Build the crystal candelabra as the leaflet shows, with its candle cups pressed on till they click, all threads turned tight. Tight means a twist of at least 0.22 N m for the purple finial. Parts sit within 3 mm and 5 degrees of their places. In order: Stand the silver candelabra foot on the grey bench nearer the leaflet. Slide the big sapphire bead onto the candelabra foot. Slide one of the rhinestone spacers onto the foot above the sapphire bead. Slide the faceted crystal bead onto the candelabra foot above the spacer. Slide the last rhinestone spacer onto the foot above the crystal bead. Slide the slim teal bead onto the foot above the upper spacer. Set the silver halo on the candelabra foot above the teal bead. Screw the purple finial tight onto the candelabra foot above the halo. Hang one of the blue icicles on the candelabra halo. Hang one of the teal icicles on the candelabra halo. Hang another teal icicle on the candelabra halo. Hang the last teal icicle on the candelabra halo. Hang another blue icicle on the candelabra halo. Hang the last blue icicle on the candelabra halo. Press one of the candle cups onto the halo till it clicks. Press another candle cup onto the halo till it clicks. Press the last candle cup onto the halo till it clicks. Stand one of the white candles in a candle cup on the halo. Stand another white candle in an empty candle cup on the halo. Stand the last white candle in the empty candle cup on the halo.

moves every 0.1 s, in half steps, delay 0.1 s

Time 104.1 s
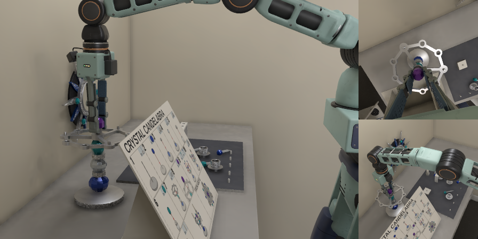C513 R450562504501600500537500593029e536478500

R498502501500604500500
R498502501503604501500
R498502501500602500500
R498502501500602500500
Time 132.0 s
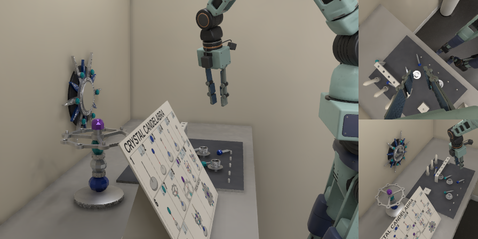C513 R536560594517597520575501434034e569439526

R500532500e502532499
R500544500e500544500
R500552500e496546500
R500550500e496544500
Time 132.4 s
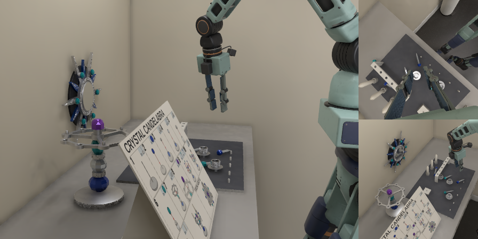C513 R536566594517597520575500434034e569445526

R500544500e498542501
R500538500e500538500
R500534500e502536499
R500536500e502538499
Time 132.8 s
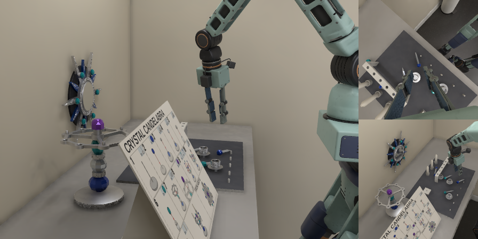C513 R536576594517597520575501434034e568455526

R500528500e506534499
R500516500e508522498
hold
hold
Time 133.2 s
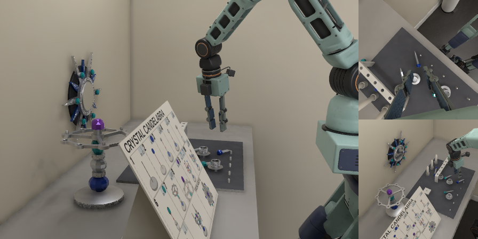C513 R536582594517597520575501434034e569462526

hold
hold
R500512500
R500526500
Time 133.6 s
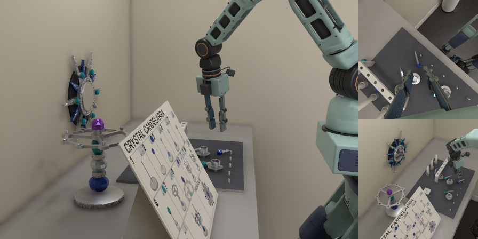C513 R536582594517597520576501434034e569462526

R498542501
R497552499
R499546498
R500532500
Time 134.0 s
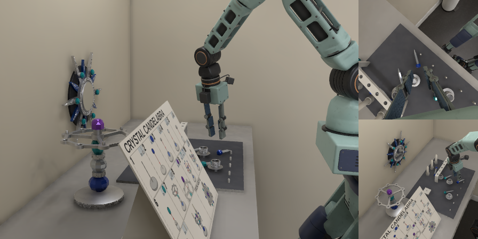C513 R536591594517597520575500434034e564466527

R500516500
hold
hold
hold
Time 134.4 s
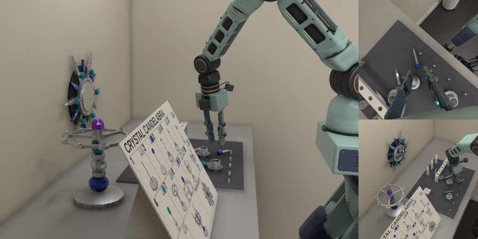C513 R536595594517597520575500434034e562468528

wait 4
R501514502499498498500
R503530505
R507544510
R510546510
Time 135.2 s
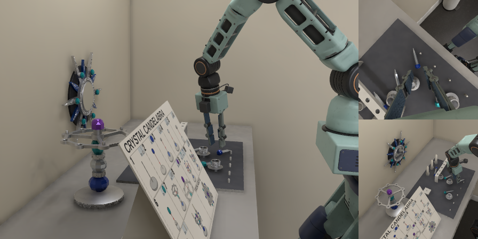C513 R536598595517596520576500435034e560470529

R508536507
R502522504
R501510502
hold
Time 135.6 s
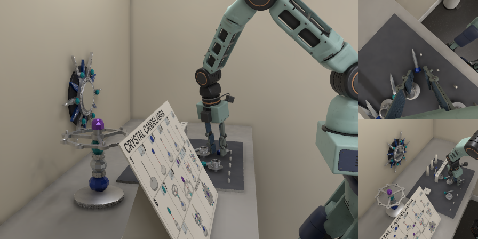C513 R538606596518596520576499435034e556474532

hold
R500500500500500500480
hold
hold
